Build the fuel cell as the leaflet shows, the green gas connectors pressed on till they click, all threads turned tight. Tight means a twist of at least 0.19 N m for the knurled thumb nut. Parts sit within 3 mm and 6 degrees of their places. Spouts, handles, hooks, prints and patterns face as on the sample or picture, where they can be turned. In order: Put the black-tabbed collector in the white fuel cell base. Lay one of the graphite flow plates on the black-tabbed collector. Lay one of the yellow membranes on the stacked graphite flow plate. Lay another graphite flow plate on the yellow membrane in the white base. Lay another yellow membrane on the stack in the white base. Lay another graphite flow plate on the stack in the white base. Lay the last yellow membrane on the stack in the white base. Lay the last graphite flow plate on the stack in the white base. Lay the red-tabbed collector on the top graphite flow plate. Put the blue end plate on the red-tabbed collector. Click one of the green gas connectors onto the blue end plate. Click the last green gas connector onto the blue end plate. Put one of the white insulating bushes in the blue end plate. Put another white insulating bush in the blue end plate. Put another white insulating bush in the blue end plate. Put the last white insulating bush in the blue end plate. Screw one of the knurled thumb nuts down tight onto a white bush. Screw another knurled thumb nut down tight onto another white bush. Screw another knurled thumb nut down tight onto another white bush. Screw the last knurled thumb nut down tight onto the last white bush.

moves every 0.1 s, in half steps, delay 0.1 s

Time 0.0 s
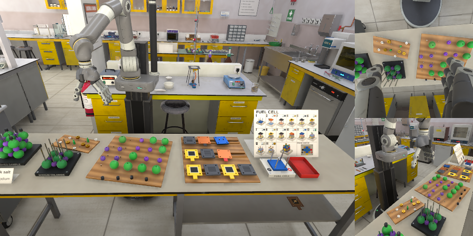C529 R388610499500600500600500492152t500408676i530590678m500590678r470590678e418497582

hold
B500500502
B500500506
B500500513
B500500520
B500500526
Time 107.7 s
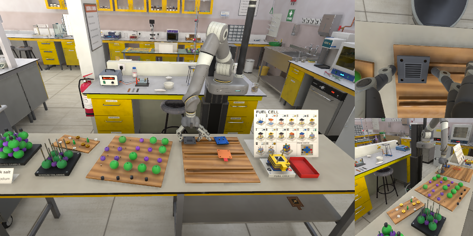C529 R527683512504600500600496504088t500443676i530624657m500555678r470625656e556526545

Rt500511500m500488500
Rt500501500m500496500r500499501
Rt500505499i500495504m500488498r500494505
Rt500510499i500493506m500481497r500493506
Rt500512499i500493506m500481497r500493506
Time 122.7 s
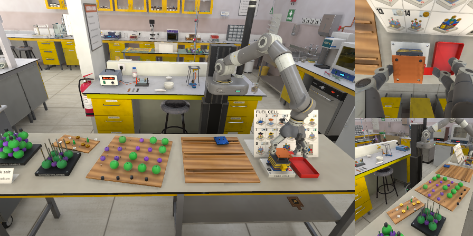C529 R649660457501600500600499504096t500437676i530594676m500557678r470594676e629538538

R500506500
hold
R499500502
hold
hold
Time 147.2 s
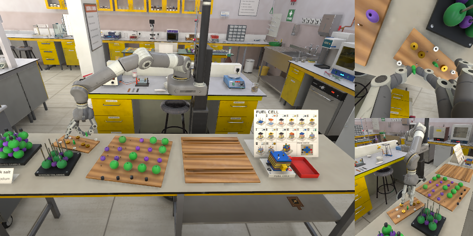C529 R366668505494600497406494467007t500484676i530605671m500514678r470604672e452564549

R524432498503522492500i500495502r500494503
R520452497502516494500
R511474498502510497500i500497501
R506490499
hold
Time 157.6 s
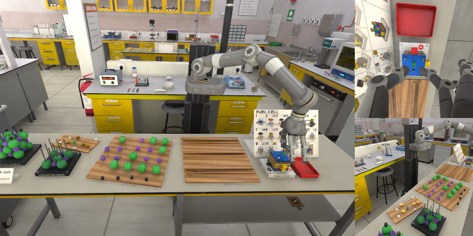C529 R649652458500600499504499400023t500476675i530614666m500523678r470614665e614555547

Ri500509493r500508493
Ri500506495
hold
hold
R502500501t500499500i500502498
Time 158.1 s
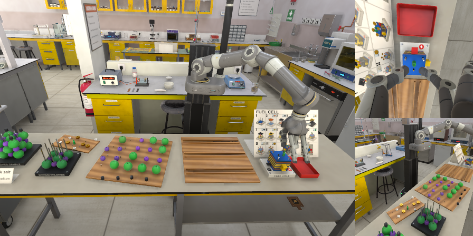C529 R649652458500600500504500400024t500476675i530623659m500523678r470624657e613556546

R502502501r500501500
R502502501
hold
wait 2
B500500499
B500500494
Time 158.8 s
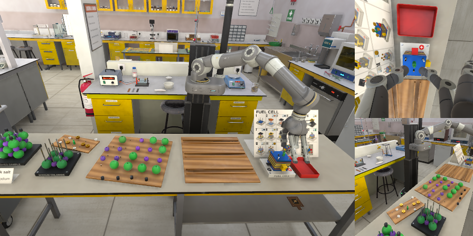C529 R649652458500600500504500400025t500475675i530622659m500523678r470625657e613556546

B500500487
B500500479
R497500498 B500500472
B500500465
B500500459
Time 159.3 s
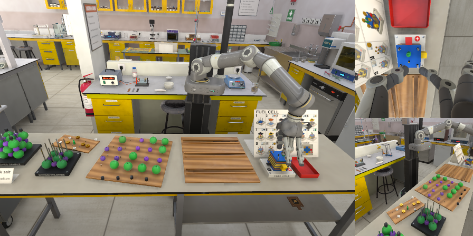C529 R639652452499600499498499400025t500475675i530622659m500523678r470625657e609556542

B500500454
R497498500 B500500448
B500500443
B500500438
R498500499 B500500434
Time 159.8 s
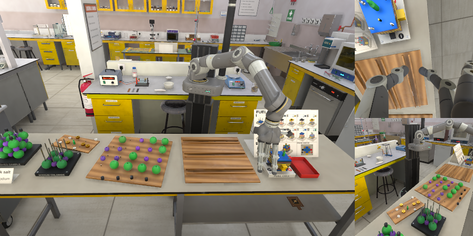C529 R605652438499600500479500402025t500475675i530622659m500523678r470625657e592556533

B500500429
B500500426
B500500423
R499500502 B500500422
B500500420
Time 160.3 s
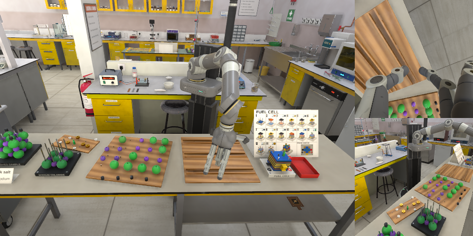C529 R551652430499600500453500412025t500475675i530622659m500523678r470625657e565556524

B500500418
B500500418
B500500419
B500500419
B500500420
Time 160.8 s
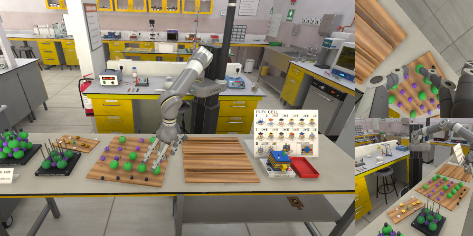C529 R490652439500600500428500431025t500475675i530622659m500523678r470625657e532556524

B500500422
B500500426
B500500429
B500500432
B500500436
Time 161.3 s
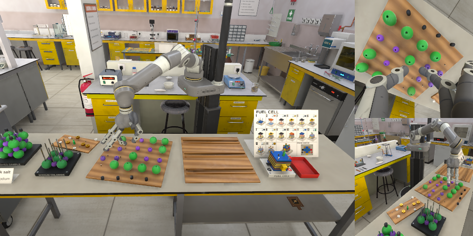C529 R438652465500600500411500455025t500475675i530622659m500523678r470625657e504556534

B500500441
B500500446
B500500452
R501498498 B500500458
B500500464
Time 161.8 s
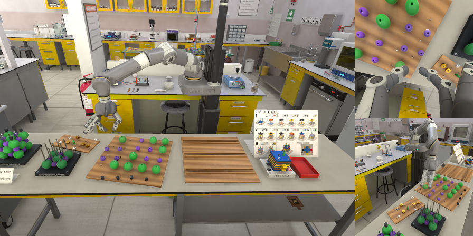C529 R405652493500600500403500476025t500475675i530622659m500523678r470625657e485556546

R503500500500500500500 B500500470
B500500477
R501500498 B500500484
R502500497 B500500491
B502500497
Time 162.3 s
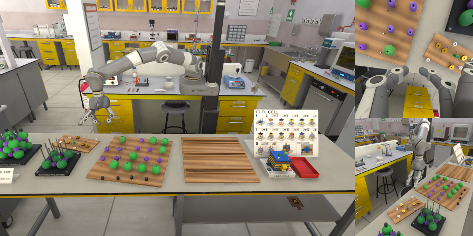C529 R392652509500600500401500486025t500475675i530622659m500523678r470625657e477556553

B512500500
B526500501
B540500501
B549500501
B555500501
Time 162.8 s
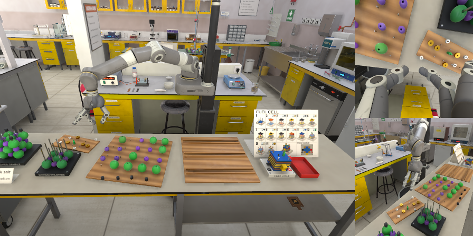C529 R382652509499600500401499487025t500475675i530622659m500523678r470625657e466556553

B556500500
B552500500
B544500500
B533500500
B518500500
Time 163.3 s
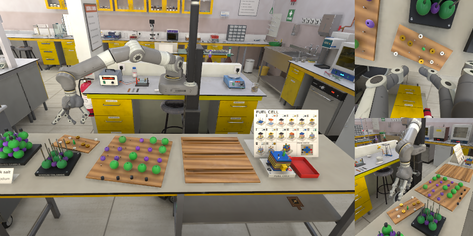C529 R352653509500600500401500487025t500475675i530622659m500523678r470625657e437556553

hold
hold
hold
hold
hold
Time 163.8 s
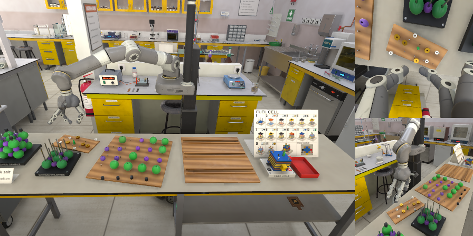C529 R349652508500600500401500487025t500475675i530622659m500523678r470625657e433556553

hold
hold
hold
R496512492499490502500
R496526482498480503500
